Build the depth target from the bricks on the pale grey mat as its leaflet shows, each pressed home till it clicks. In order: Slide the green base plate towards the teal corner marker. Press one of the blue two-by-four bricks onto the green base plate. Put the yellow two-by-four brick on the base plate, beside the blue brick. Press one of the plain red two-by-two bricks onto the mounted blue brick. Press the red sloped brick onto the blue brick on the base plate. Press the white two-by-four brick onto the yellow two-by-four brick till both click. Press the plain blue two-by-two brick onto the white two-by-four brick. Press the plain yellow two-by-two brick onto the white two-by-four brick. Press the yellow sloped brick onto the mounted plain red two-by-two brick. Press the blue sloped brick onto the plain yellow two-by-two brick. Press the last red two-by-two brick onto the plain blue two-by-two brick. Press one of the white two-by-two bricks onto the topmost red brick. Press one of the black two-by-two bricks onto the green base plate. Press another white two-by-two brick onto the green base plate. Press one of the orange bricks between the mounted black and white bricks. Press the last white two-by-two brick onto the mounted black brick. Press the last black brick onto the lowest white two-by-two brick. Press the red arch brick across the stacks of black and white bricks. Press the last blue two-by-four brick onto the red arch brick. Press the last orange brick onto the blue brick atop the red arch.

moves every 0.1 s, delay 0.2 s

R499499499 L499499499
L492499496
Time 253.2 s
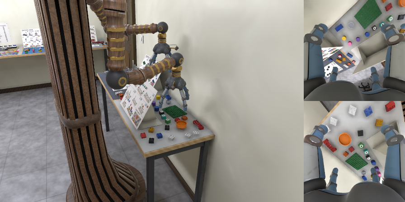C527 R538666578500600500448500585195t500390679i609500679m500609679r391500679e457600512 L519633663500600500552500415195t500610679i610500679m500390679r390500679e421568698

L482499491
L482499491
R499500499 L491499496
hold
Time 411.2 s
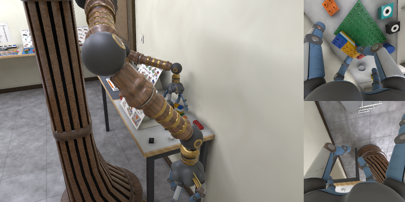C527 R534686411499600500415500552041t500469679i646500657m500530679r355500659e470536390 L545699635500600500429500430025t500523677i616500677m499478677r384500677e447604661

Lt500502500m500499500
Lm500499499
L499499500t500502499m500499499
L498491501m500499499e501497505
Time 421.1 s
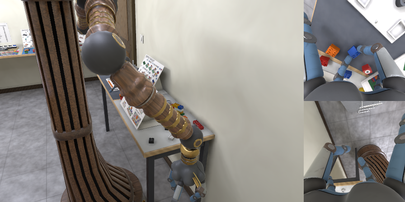C527 R534686411500600500415500552041t500469679i646500657m500530679r355500659e470536390 L445709714500600500475500597030t500525679i645500658m500475679r354500657e370568701

L499497500t500485491i498500502m500522486r503500503
L499489500t500474482i494500505m500537473r507500506
L501480499500501500500t500469478i491500508m500543467r508500507
L507472497500504500500i491500507m501542468r508500506
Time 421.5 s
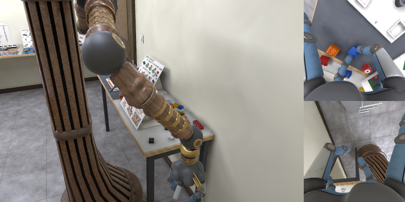C527 R534686411500600500415500552041t500469679i646500657m500530679r355500659e470536390 L445707714500600500475500597025t500522678i643500660m499478678r356500660e369567701

L517466494500508500500t500471480i492500506r508500506
L530465489500513500500i492500506r508500506
L538466486500517500500i492500505r508500505
L542466485499519500500i493500504r508500505
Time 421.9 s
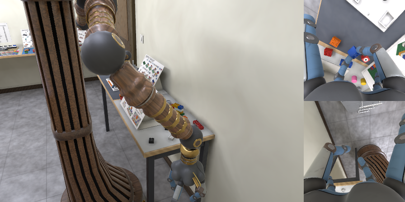C527 R534686411500600500415500552041t500469679i646500657m500530679r355500659e470536390 L453693711500600500487500599024t500522678i633500668m500478678r366500667e371559707

L542466484499520500500i497500502r505500503
L541466484500519500500i495500503r506500503
L541472481500517500500
L541484473499515500500i497500501r505500503
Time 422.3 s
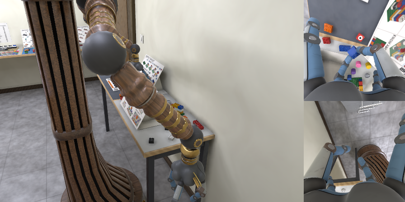C527 R534686411499600500415500552041t500469679i646500657m500530679r355500659e470536390 L474676704500600501520499598024t500522678i626500673m500478678r375500673e385550714

L541495466499512500500i498500501r505500503
L540502463500509500500i498500501r505500502
L539506461500508499500t500471481i496500502r502500501
L538507460500508499500i497500501r501500500
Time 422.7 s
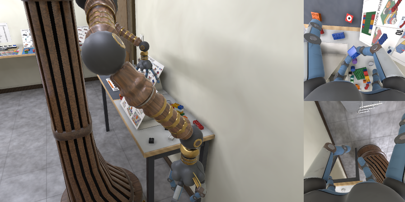C527 R534686411499600500415500552041t500469679i646500657m500530679r355500659e470536390 L491674690500600500536500593024t500522678i623500674m500478678r381500676e405551715

L537506460500508500500r502500501e548513490
L537507460500508500500i498500501r502500501e549512488
L538507461500508499500i496500501r502500501e547513485
L538507461500508499500e546513482
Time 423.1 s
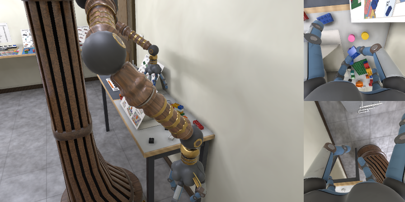C527 R534686411499600500415500552041t500469679i646500657m500530679r355500659e470536390 L508678672499600500547500588024t500522678i619500676m500478678r383500677e426557711

L538506461500507499500e546512479
L538506460500507499500e546511476
L537506461500508499500
L537507461500508499500
